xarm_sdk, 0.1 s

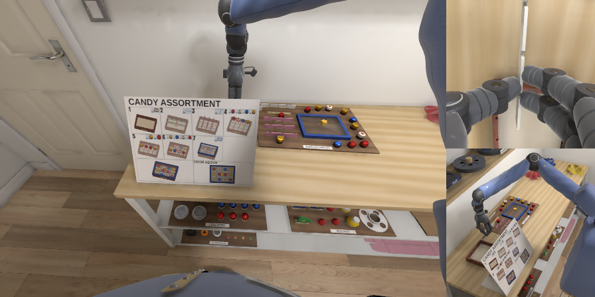R 809 33 102, -10 -1 -99, -99 -7 10, 0, tips 0 -10 175, 15 9 177, -15 9 177. Base. Camera 135 6 555, 66 8 -75, 11 -99 0
arm.set_servo_cartesian([809.2, 32.9, 101.9, 174.2, -0.3, -86.1])
arm.set_gripper_position(0)
arm.move_thumb(0.0, -10.3, 175.5)
arm.move_index(15.2, 9.3, 177.3)
arm.move_middle(-15.2, 9.3, 177.4)
base.move(0.0, 0.0, 0.0)

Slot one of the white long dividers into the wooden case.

arm.set_servo_cartesian([794.8, 89.9, 101.6, 174.1, -0.2, -85.6])
arm.move_thumb(0.0, 7.5, 166.9)
arm.move_index(15.2, -5.6, 170.8)
arm.move_middle(-15.2, -4.7, 171.4)
base.move(0.1, -0.2, 0.0)
